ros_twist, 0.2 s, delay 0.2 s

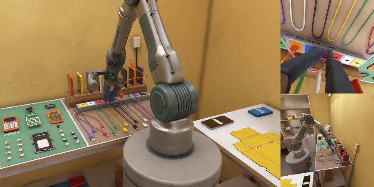R 525 229 48, 26 19 -95, -41 91 7, 14. Base. Camera -764 213 622, 91 -11 -39, -11 -99 3

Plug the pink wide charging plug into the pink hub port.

twist: {linear: {x: -0.002, y: 0.000, z: 0.002}, angular: {x: 0.00, y: 0.00, z: 0.00}}
gripper: {position: 0.029}
cmd_vel: {linear: {x: 0.000, y: 0.000}, angular: {z: 0.00}}
